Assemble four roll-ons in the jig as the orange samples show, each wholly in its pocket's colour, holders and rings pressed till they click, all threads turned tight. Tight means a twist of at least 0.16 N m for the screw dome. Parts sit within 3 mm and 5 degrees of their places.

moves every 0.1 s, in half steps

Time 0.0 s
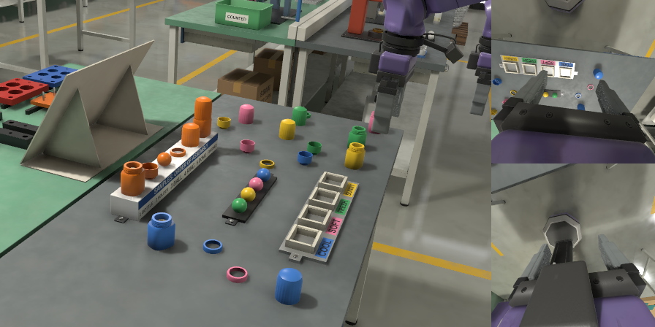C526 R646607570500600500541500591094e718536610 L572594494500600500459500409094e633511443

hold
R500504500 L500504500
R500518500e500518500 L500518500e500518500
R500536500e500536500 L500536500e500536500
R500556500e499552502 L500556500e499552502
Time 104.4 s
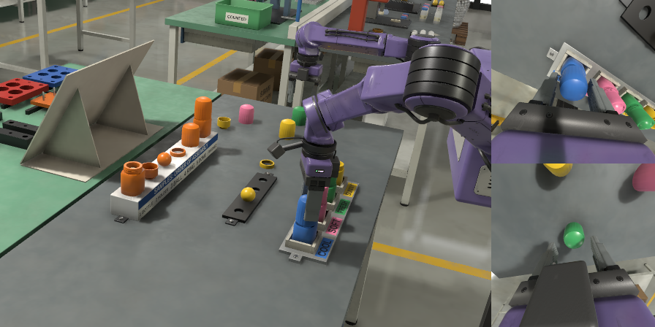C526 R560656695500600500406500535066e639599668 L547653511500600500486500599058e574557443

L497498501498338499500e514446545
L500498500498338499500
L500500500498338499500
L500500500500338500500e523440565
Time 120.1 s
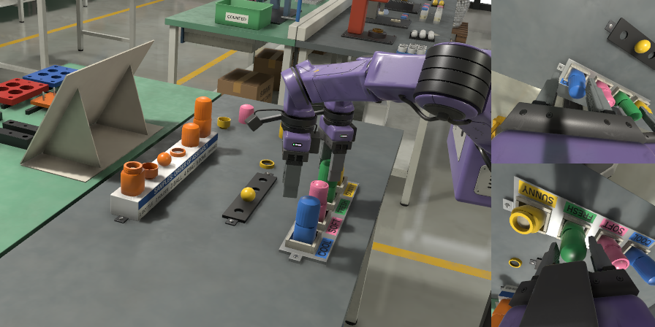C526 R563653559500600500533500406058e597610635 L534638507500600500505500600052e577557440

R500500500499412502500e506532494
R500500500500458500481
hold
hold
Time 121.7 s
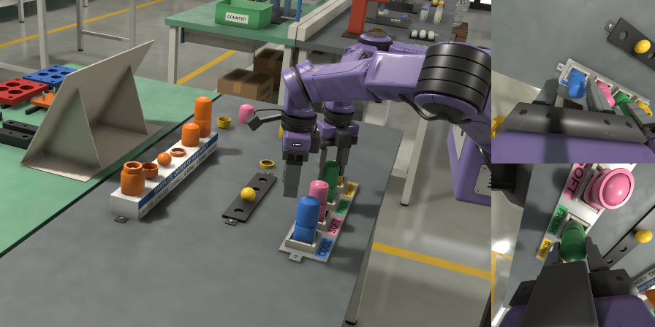C526 R563653559500600500406500465046e596595636 L534638507500600500505500600052e577557440

R501502498498662499500
R501502498498662499500e500450496
R500504500498662499500e502450494
R500504500498662499500e500452488
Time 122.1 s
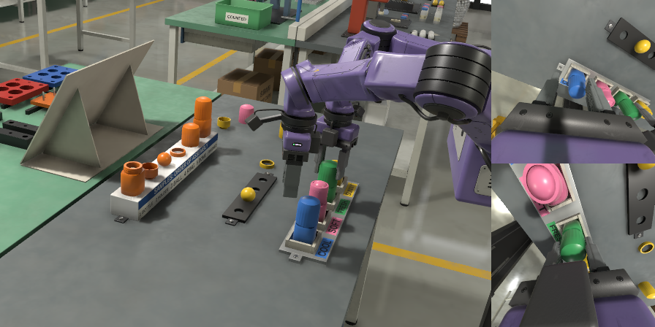C526 R563653559500600500420500560046e596587635 L534638507500600500505500600052e577557440

R500504500498662499500e501450487
R500504500500662500500e503446485
R500504500500662500500e504446483
R500504500500662500500
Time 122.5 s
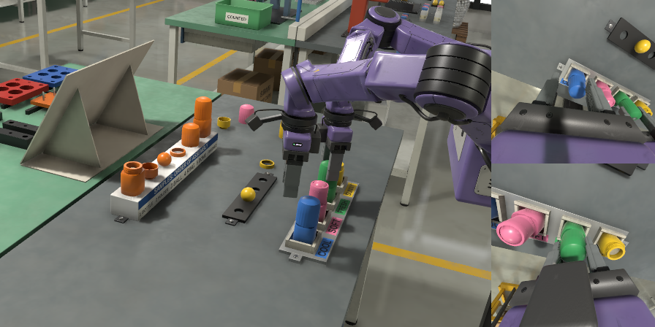C526 R564653559500600500496500600046e596578633 L535638507500600500505500600052e577557440

R500504500500662500500e506446480
R500504500500662500500
R500504500498662499500e507448474
R500502500500636500500
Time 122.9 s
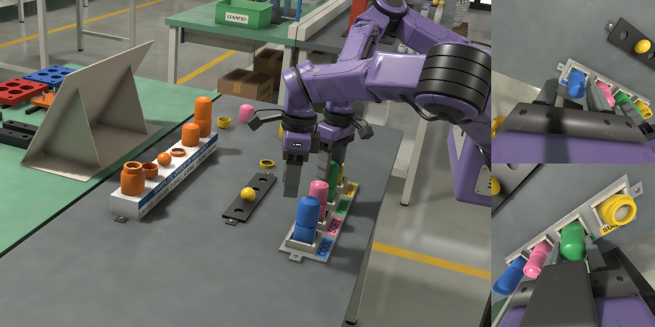C526 R563653559500600500575500566046e597568629 L535638507500600500505500600052e577557440

R500502500500588500500
R500502500500544500500
hold
hold
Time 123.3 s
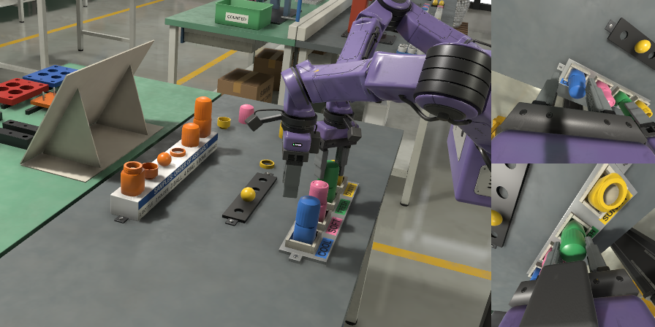C526 R563653558500600500589500545046e598564627 L534638507500600500505500600052e577557440

hold
R500502500500482500500
R500500500500462500500e497520512
R500500500500460500500
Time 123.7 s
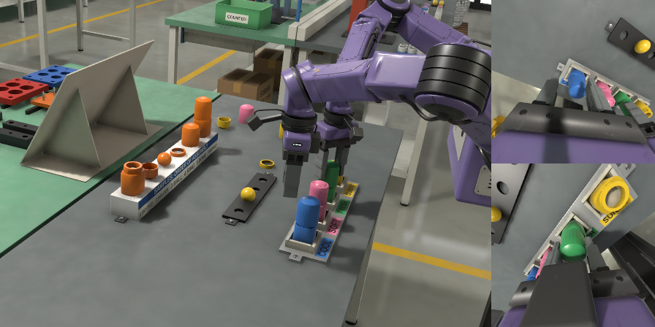C526 R564653558500600500585500553046e598565627 L534638507500600500505500600052e577557440

R500500500500472500518
hold
R500500500
hold
R500496500
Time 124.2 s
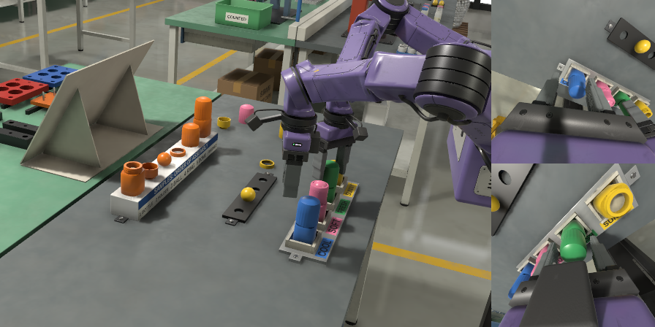C526 R563653558500600500580500560064e597567628 L534638507500600500505500600052e577557440

R500470500
R499438502
R497404508e529456514
R491388518500498500500e535456520 L502500504
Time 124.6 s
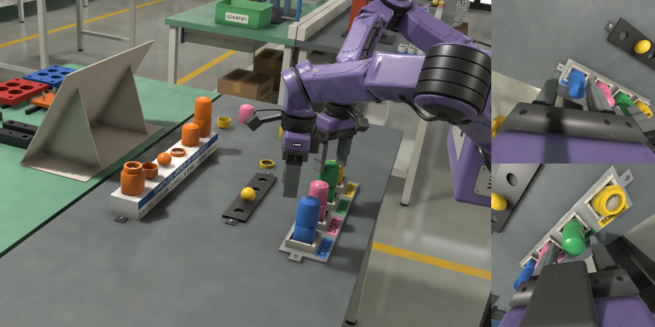C526 R563646559500600500580500560064e600563629 L534638507500600500505500600052e577557440

R476412549500490500500e534480539 L512500526
R458450580500478500496e530508553 L521500552
R443492606500466500500e524536563 L533500581
R436516621500458500500e520552565 L539500601
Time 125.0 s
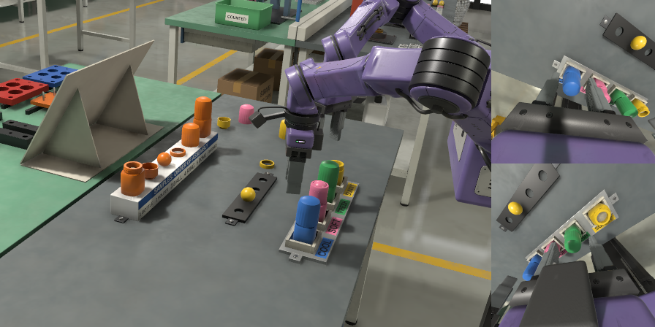C526 R558635568499600500574500567060e605562636 L537638513500600500505500600052e575555444

R434530624500452500500e518558561 L543502606
R434534624500450500500e516558553 L542506601
R435534623500450500500e516556546 L535516582
R436534621502450501500e514558540 L526524562
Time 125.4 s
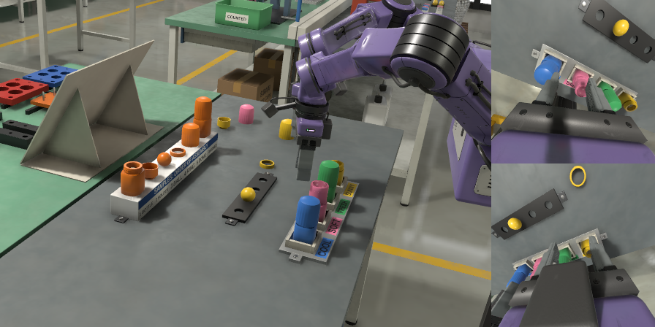C526 R548640588500600499554501584060e608571646 L544639529500600499505501600052e571551457

R436534621502450501500 L515528536
R435534623502450501500 L507522519
R435534623502450501500 L503514507
R435534623502450501500e498548511
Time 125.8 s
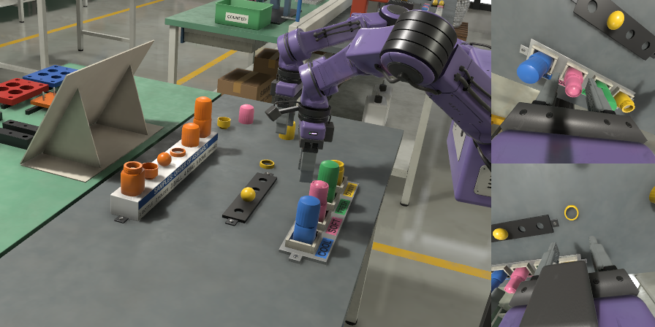C526 R537645607500600499529501596060e609579650 L545643534500600500505500600052e569552462

R436534621502448501500e491550503
R435534623502448501500
R434534621502448501500
R435534620502450501500
